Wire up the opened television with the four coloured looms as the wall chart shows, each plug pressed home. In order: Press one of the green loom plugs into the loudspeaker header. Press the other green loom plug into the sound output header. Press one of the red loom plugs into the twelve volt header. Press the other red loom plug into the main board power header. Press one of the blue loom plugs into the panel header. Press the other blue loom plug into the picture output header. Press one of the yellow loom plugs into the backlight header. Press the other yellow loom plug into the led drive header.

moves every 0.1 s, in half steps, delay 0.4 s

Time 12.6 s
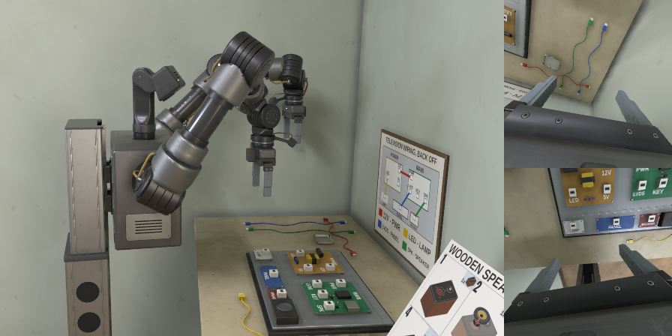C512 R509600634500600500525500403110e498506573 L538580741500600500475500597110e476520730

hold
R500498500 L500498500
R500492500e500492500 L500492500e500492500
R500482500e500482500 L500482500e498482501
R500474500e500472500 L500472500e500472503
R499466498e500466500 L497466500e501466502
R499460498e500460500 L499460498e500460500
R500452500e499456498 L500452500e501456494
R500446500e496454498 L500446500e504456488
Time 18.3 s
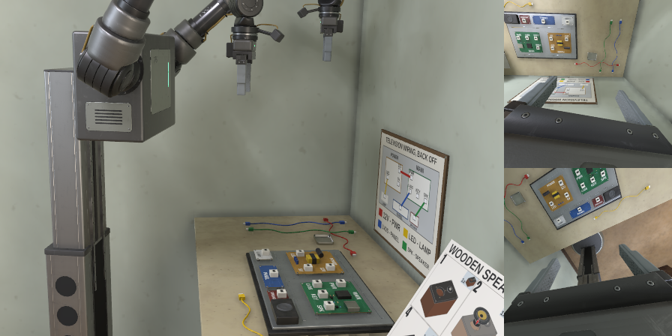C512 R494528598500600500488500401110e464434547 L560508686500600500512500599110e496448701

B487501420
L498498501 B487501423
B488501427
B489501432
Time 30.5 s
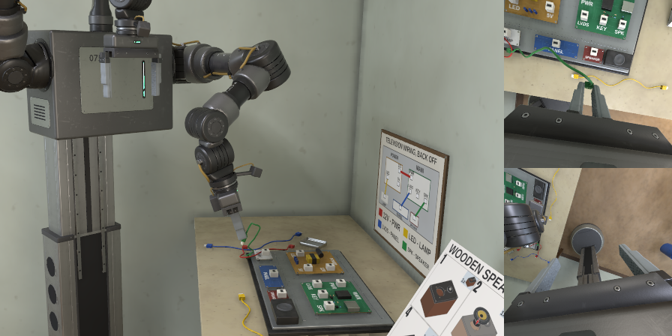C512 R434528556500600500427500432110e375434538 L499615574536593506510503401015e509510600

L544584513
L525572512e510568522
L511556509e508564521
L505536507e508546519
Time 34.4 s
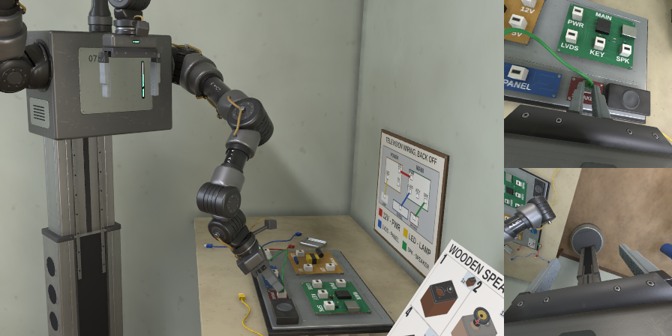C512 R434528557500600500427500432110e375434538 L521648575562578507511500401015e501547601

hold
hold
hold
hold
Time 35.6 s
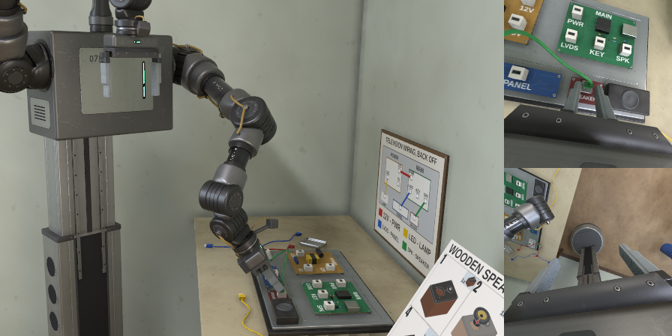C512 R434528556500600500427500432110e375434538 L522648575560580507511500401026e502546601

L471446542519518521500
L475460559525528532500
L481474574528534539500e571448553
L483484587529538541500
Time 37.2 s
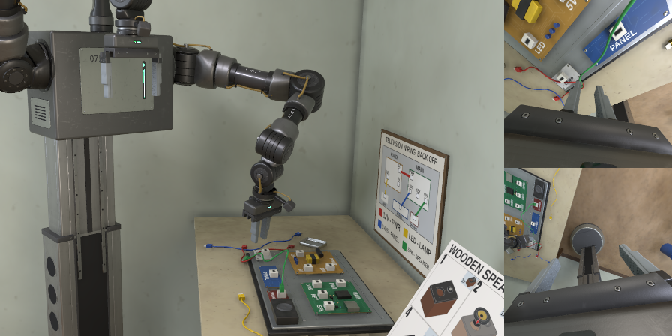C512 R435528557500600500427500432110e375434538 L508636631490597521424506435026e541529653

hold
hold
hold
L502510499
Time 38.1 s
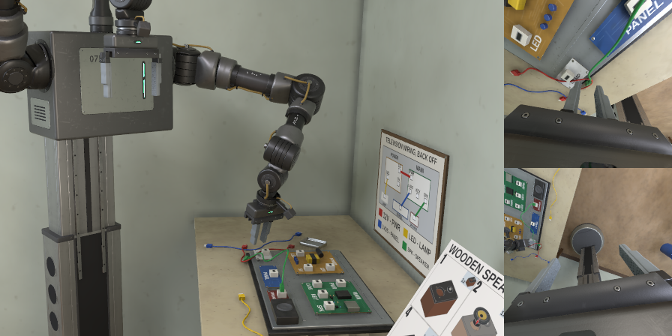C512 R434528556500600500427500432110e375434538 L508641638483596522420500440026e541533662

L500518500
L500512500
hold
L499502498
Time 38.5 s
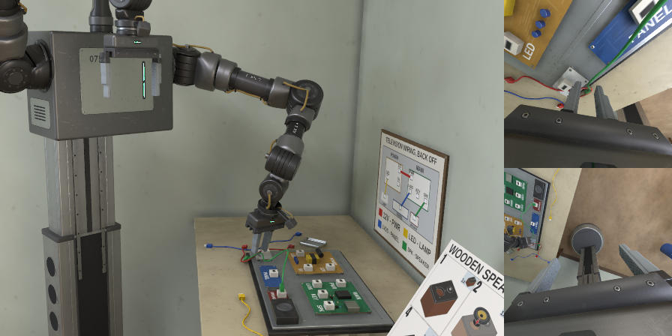C512 R434528556500600500427500432110e375434538 L509647637483596522420500440026e540538660

L500500500500500500474
L500500500
hold
hold
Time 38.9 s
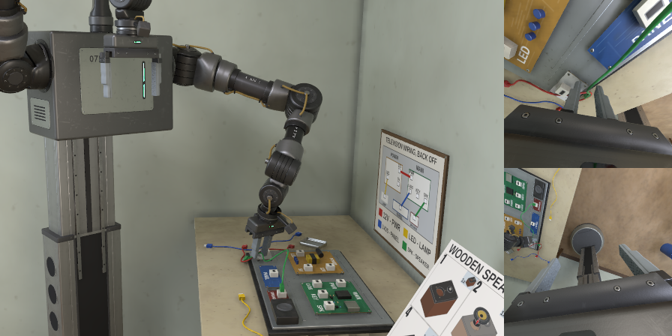C512 R434528556500600500427500432110e375434538 L509650637483596522420500440026e539540659

hold
hold
L500498500
L498488501
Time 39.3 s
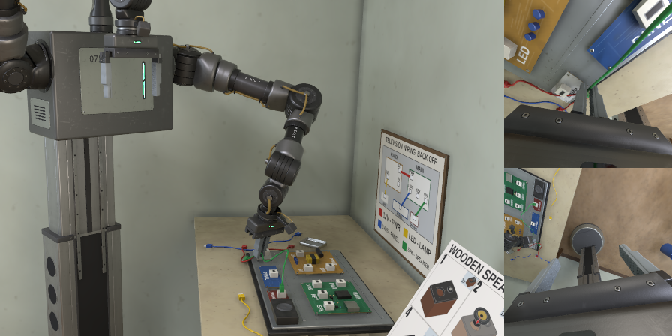C512 R434528556500600500427500432110e375434538 L509651637483596522420500441007e539540659

L497476502
L493460505
L489450505
L487450502
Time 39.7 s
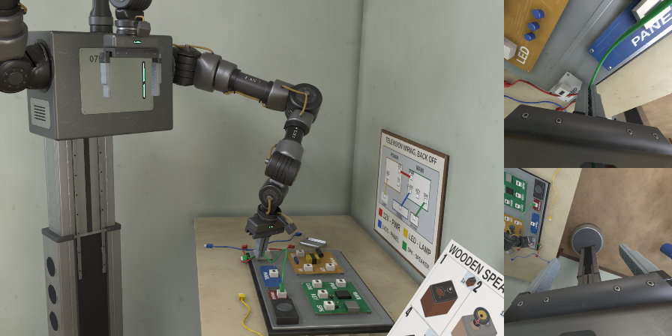C512 R434528556500600500427500432110e375434538 L509651637483596522420500440003e539540659

L487458499
L490470497
L492482499
L496492498
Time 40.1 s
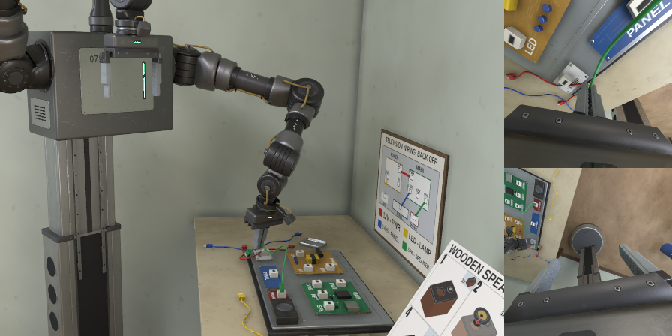C512 R435528556500600500427500432110e375434538 L507643637484596522420500440003e541535662

hold
hold
L498500501
L496500501e500494493
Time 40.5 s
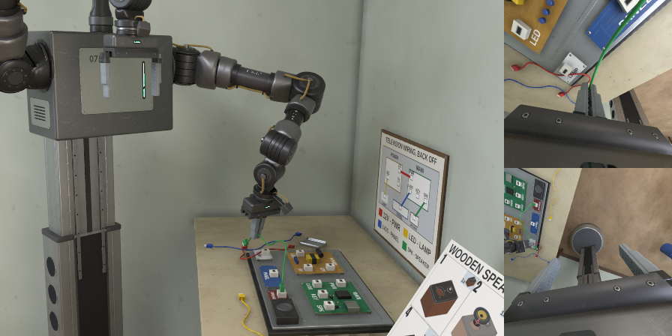C512 R434528556500600500427500432110e375434538 L505636637484596522420500440003e542531662

L485502496
L470506489501500502500
L461516479509502506500
L457526467514502510500
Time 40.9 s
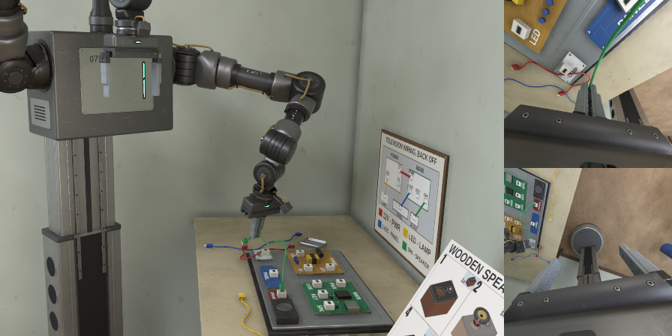C512 R434528556500600500427500432110e375434538 L505636637483596522420500440003e542531662

L461542454518502512500
L466554451519504513500
L475552457516504513500
L485542469511502509500
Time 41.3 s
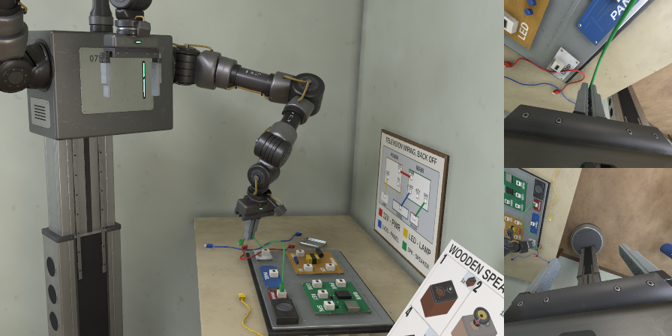C512 R434528557500600500427500432110e375434538 L500637635482595525419500441003e540533656

L492534481506500505500
L496528491
L499518496500500500500
L499510498500502500527
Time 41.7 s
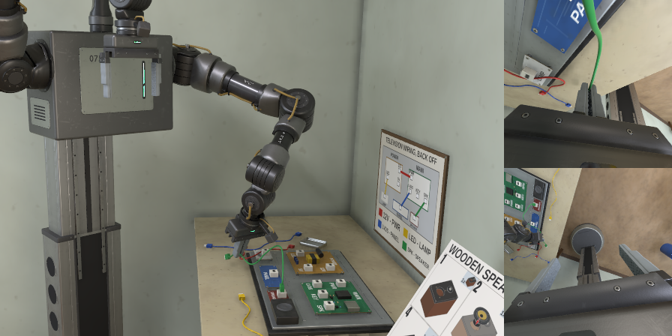C512 R434528556500600500427500432110e375434538 L492647625474589538418500443003e532543637

L499504498
hold
hold
L500498500
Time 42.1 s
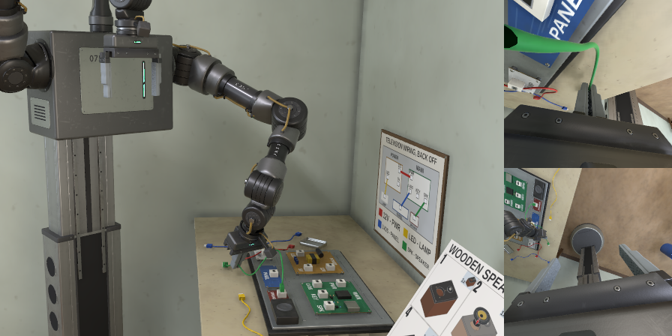C512 R434528556500600500427500432110e375434538 L491654622471587541418500443003e527548632

L500490500
L497478507
L486464525505500504500
L475456542510500508500
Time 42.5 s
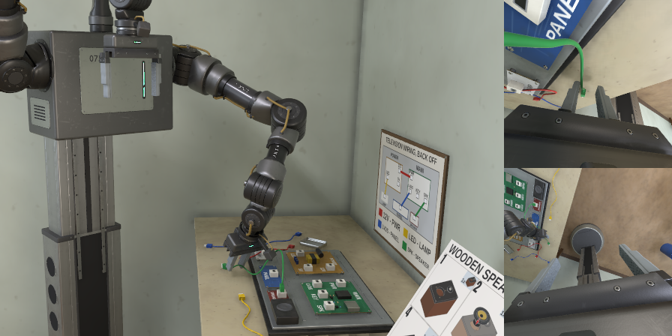C512 R434528556500600500427500432110e375434538 L491654622472587541417500444030e527549632

L473466546512500506500
L478484538509500506500
L483496529506500505500
L489498520505500504500
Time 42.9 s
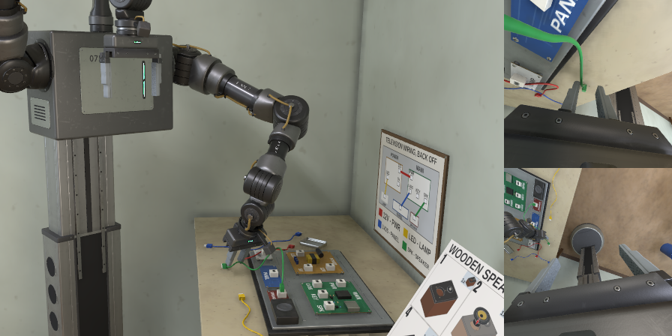C512 R434528556500600500427500432110e375434538 L490650624471586542417500444030e529546634

L494500512
hold
hold
hold
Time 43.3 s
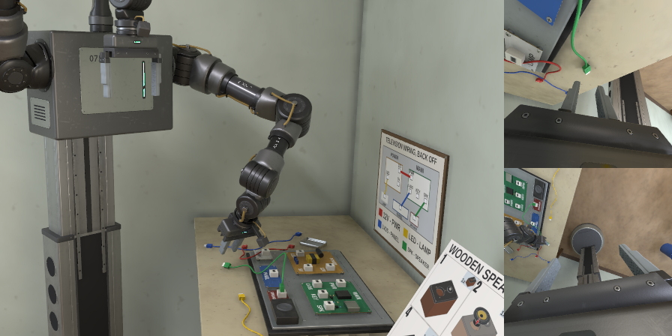C512 R434528556500600500427500432110e375434538 L486645632467582547417500444030e531546637

L500500500499490498500
L501504502497478495500
L505514507493462493500e522500556
L509526509493452493500e523506579
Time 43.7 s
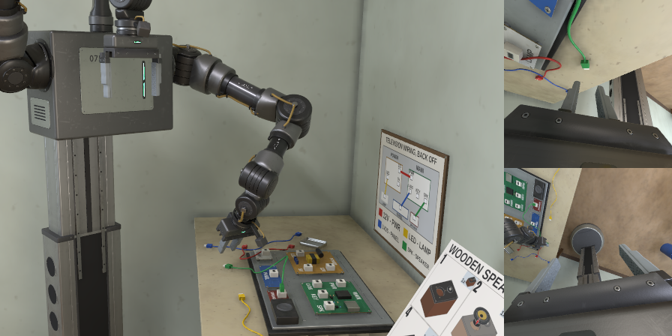C512 R434528556500600500427500432110e375434538 L485645634467581548417500444030e531546637

L510536510494460495500e513518564
L509542509496478498500
L505540504
L503534500
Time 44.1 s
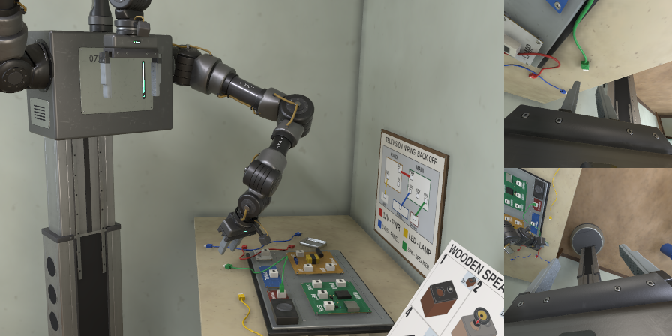C512 R434528556500600500427500432110e375434538 L485647634462583541427501431030e533546644

L502524499
L501516502
L501508502
L501504502500500500470
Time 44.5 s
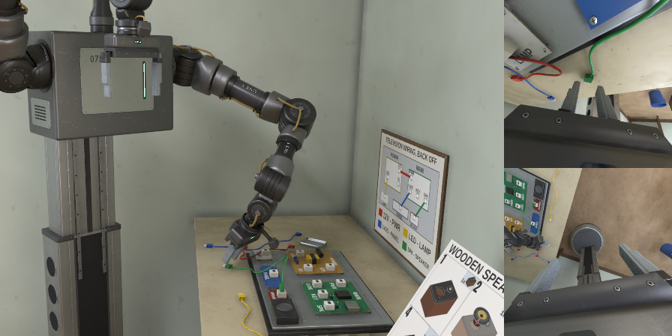C512 R435528557500600500427500432110e375434538 L487654636457585531442500419030e534551653

hold
hold
hold
hold
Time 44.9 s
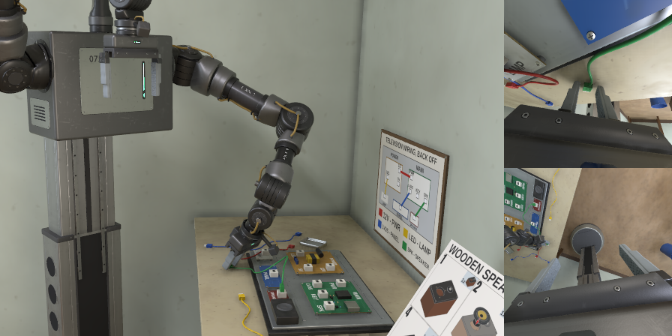C512 R434528556500600500427500432110e375434538 L487659636457585531442500419030e533553652

hold
L500486500
L499472498
L496458483
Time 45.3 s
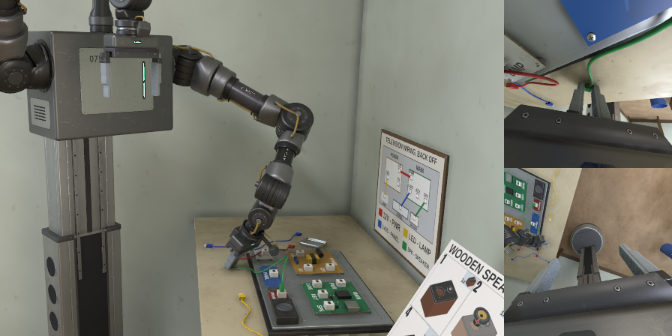C512 R434528556500600500427500432110e375434538 L487659636457585531442500419015e533553652

L491450462500500497500
L490446434502496489500
L491450414504494478500
L497456405505490465500
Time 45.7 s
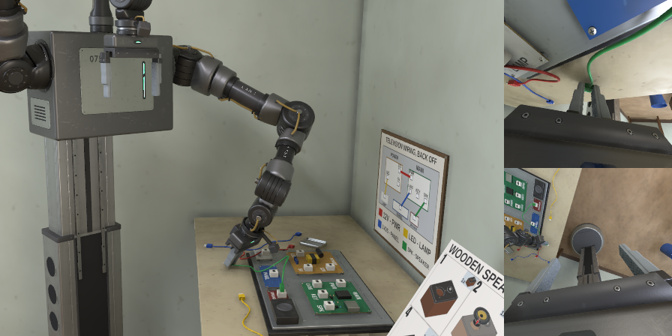C512 R435528556500600500427500432110e375434538 L487656636457585531442500419014e534552653

L502464406503488456500
L509470405503486452500e453468391
L517474403500486451500e443456384
L528476404497486451500e436454391
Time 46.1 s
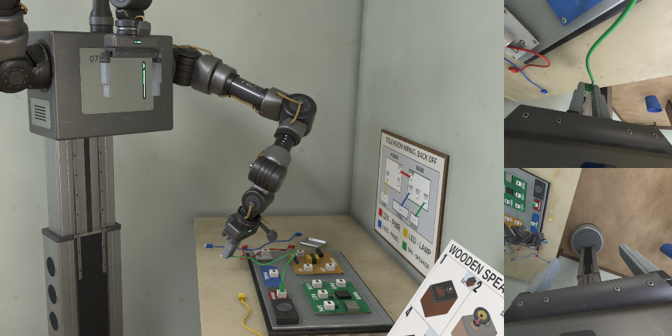C512 R435528557500600500427500432110e375434538 L485645623464588530444506417014e533546644

L537478406496484452500e430452400
L549482410491484452500e427456410
L560486414488486452500
L569488420488486452500
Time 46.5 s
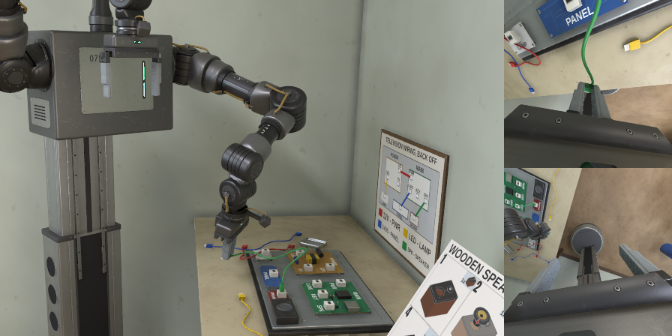C512 R434528556500600500427500432110e375434538 L487639605488595530456522413014e524538621

L576492427487486453500
L585498436484488453500
L590502444482490454500
L594506453481490455500
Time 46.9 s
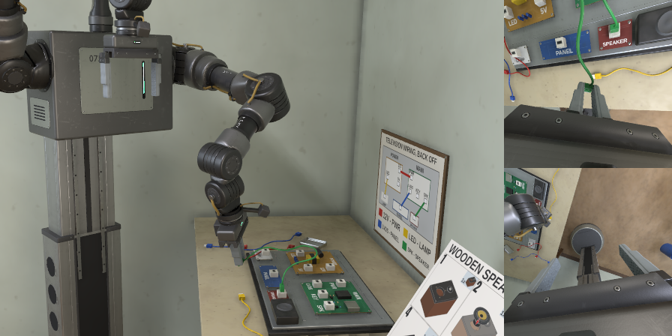C512 R434528556500600500427500432110e375434538 L498634583522594526479531407014e509530602

L597510461478490454500
L600514469476492456500e473566507
L599518477476494458500e482578520
L592524489481496469500e491572526
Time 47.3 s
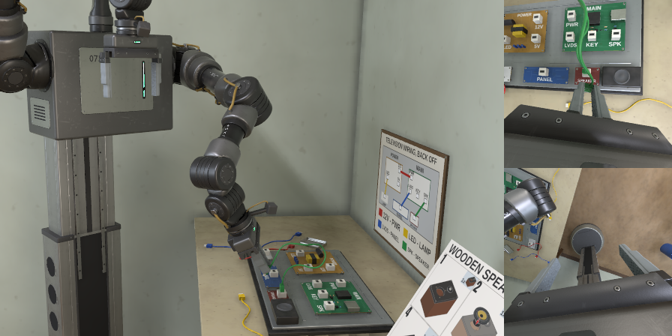C512 R434528556500600500427500432110e375434538 L513633570548586521496526403014e497534594

L581526494489498481500e490562524
L562526498496500491500e490548521
L543526502
L525522504
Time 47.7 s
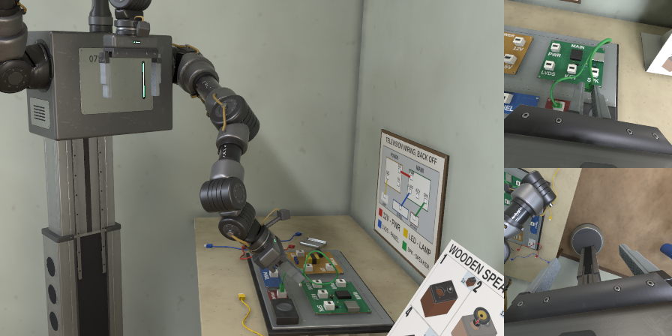C512 R434528556500600500427500432110e375434538 L533635562571569513509509401014e490546594

L511518505500502500500
hold
L502506503
hold
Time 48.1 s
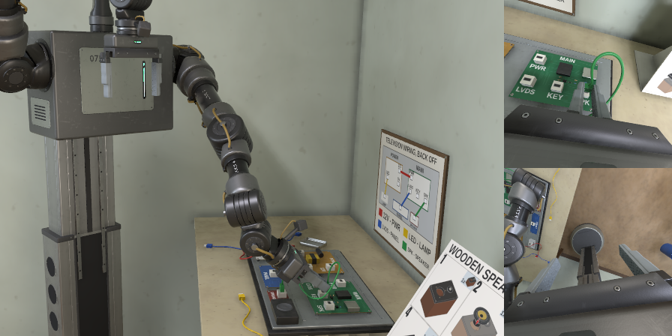C512 R435528556500600500427500432110e375434538 L549640560579560510512500401014e487557598

hold
hold
L500506500e495508503
L500514500e486516505
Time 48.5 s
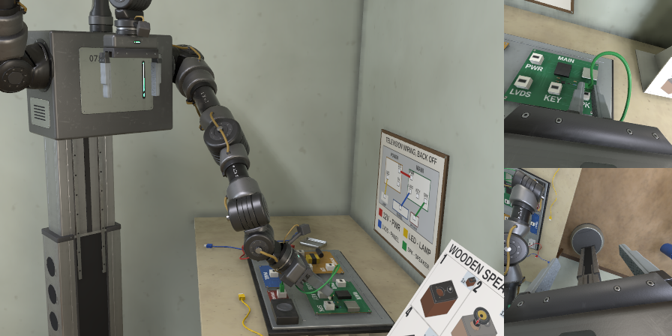C512 R434528556500600500427500432110e375434538 L551643560579560509511500401014e485560599

L498516501e483518504
L498514501e487514502
L500510500e492512503
L501510502e495508503
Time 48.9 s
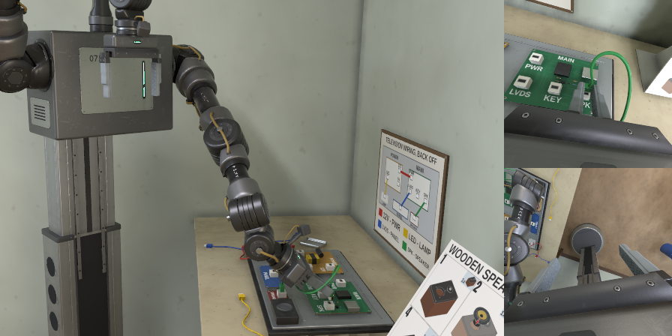C512 R434528556500600500427500432110e375434538 L551643560579560509511500401014e485560599

L501510502e501506504
Le505502504
Le505502504
L501508502e504502502
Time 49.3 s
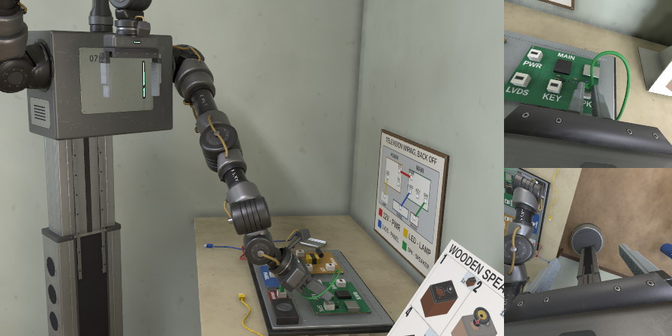C512 R434528556500600500427500432110e375434538 L551646560580560509511500401014e482563600

Le502502503
hold
hold
L500512500e498506501
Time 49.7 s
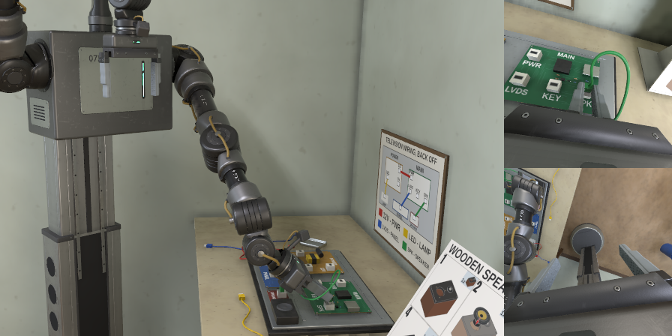C512 R434528556500600500427500432110e375434538 L551646560580559509511500401014e482564600

L500518500e495510503
L501522502e496512505
L501524502e500510507
Le507504507
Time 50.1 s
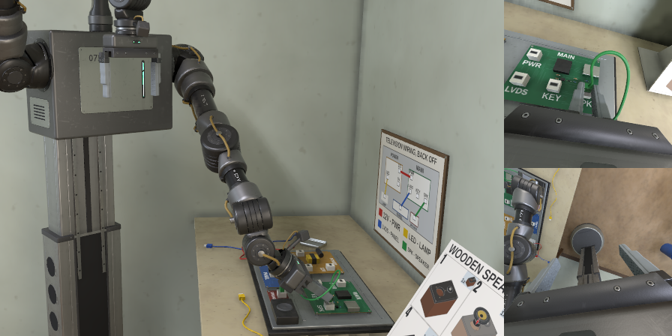C512 R434528556500600500427500432110e375434538 L551646560580559509511500401014e482564600

L501516502
Le510504508
hold
hold
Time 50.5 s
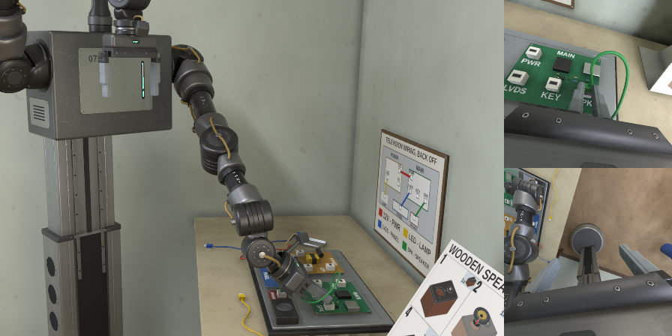C512 R434528557500600500427500432110e375434538 L551648560580559509511500401015e481565601

L501510502e516498506
L501504502e526492506
L501502502e526492506
L501500502e519494506
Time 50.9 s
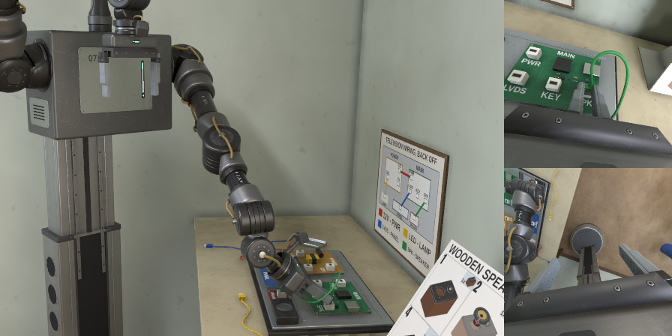C512 R434528557500600500427500432110e375434538 L551648560581558509512500401014e482565601

L501498502e512498506
Le505500504
hold
hold
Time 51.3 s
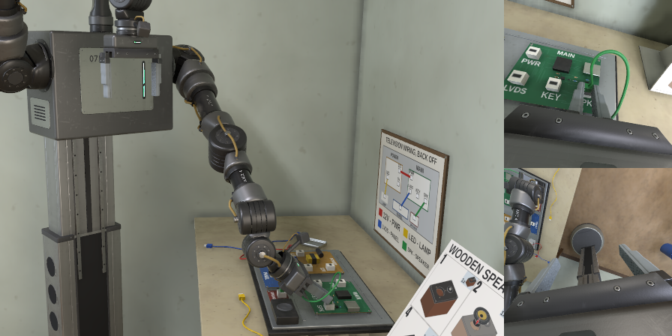C512 R435528556500600500427500432110e375434538 L551648560580560509511500401014e486564602

L500498500500498500515
hold
hold
L498500501
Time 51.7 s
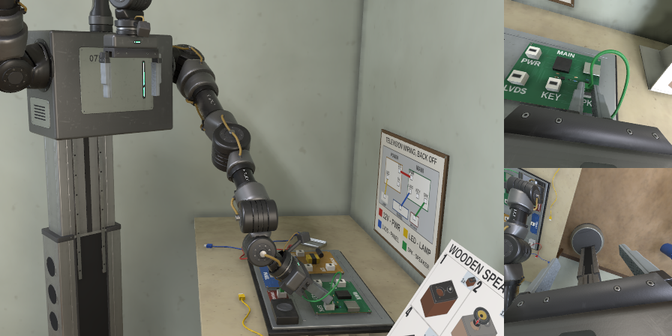C512 R434528556500600500427500432110e375434538 L551648560579560509511500401014e488563603

hold
hold
L494492499
L483476497
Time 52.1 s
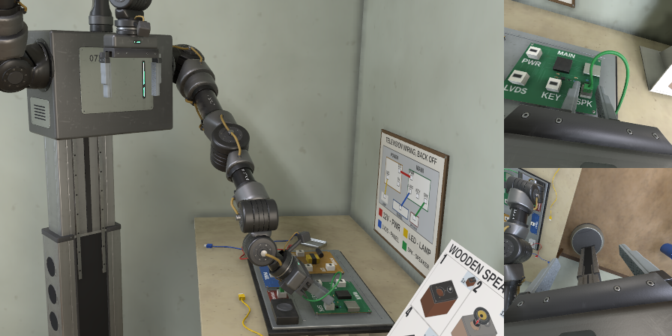C512 R434528556500600500427500432110e375434538 L551647560579560510512500401029e487563602

L471458496
L460442499
L463442499
L476458500
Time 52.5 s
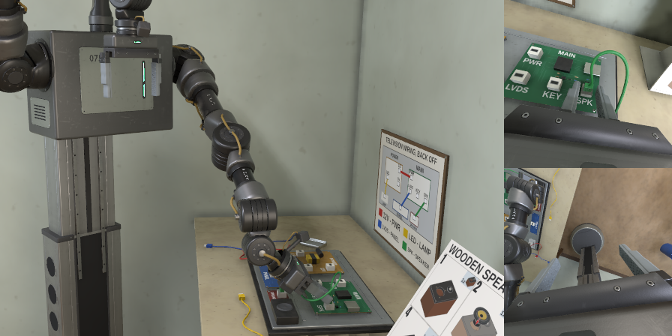C512 R434528556500600500427500432110e375434538 L550646560579560510512500401029e488563602

L484472501
L488476501
L488478501500500500500
L487478499e498480487
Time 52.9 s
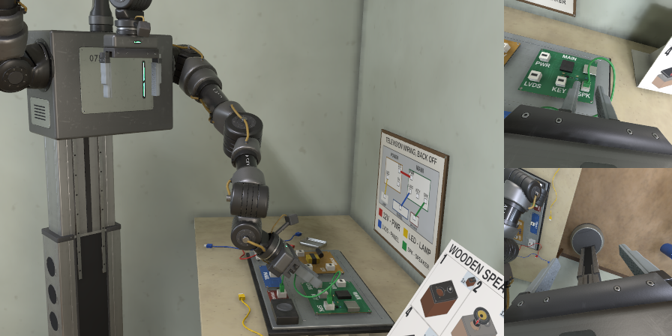C512 R434528556500600500427500432110e375434538 L543636559579560509511500401029e495556602

L485478496500502500500e489464474
L479478490498502501500e477444460
L489468505500498500500e477428457
L500442527e503406469
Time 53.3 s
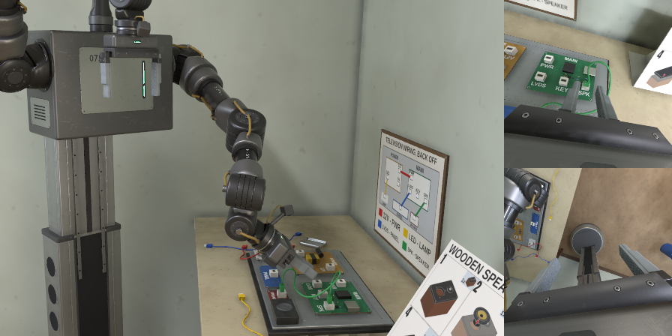C512 R434528556500600500427500432110e375434538 L540630560579560509512499401029e497553602

L506422550e529392485
L518436575503498500500e547404508
L531458593503500505500e566424532
L534478601510504518500e585434555
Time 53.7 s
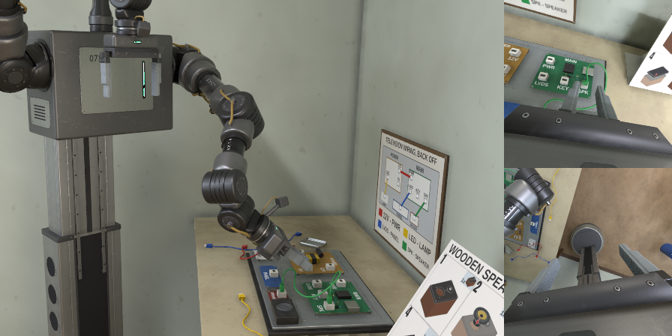C512 R434528556500600500427500432110e375434538 L537624560579560508511499401029e494542595

L529490604515508529500
L522498604515510536500
L516502606515514539512
L510504605515516539500
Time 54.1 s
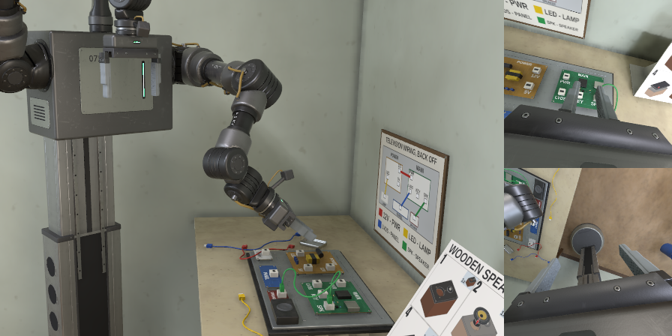C512 R434528556500600500427500432110e375434538 L541612576578562508510501401029e504522596

L509508606512514538523e581476634
L509510606511514536500e579500657
L510512605509516533515e564512665
L511516607507516531500e548524669
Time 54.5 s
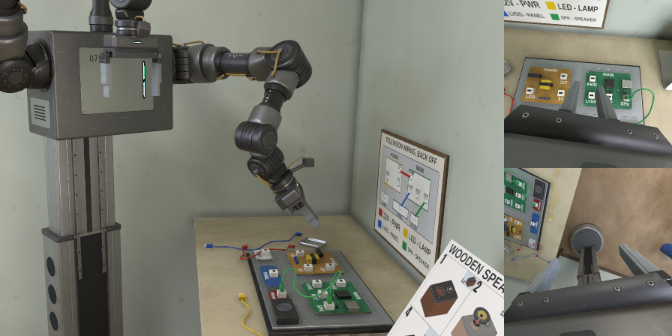C512 R435528556500600500427500432110e375434538 L546611599561578510499513401029e524510616

L509518604505514531512e529526667
L510518605505514531500e516528662
L509518604505516531511e501526651
L509524604503516529500e489526637
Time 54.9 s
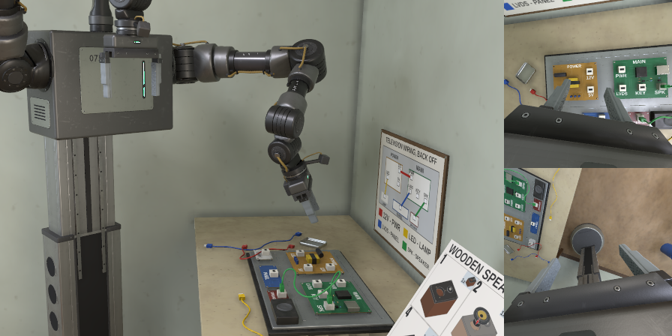C512 R434528556500600500427500432110e375434538 L548614621541591511484519403063e540508647

L512526604502516530500e480520621
L515526602502516530500
L512530601499518530500
L511534600499518530500e477520568
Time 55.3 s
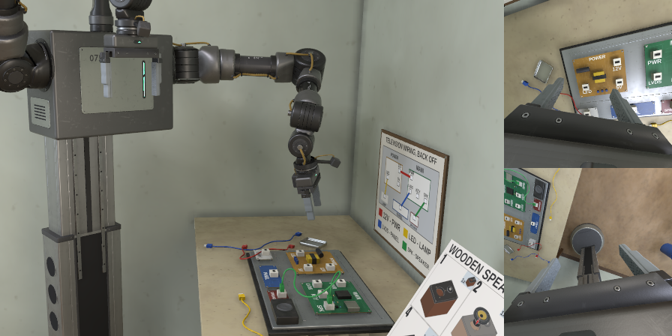C512 R434528556500600500427500432110e375434538 L550618644520597511469517407086e544514681

L512538597498516528500
L512546594499512523500
L512550587499510516500
L509554569
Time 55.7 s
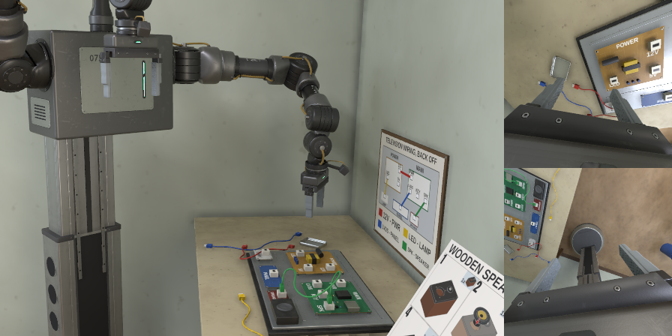C512 R435528556500600500427500432110e375434538 L552624666499600510455508411086e539517703

L507554551
L502544528
L501532512
L501516502
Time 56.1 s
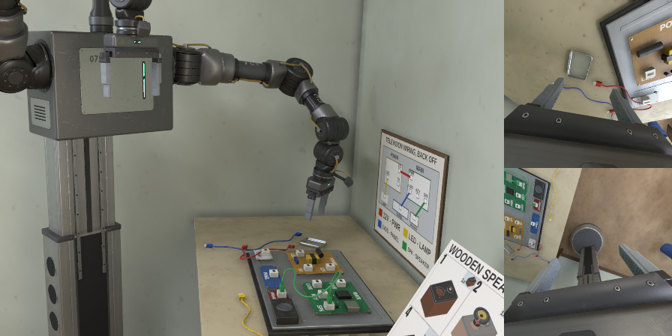C512 R435528556500600500427500432110e375434538 L555634685485598509446500416086e536522711

hold
hold
hold
L500508500
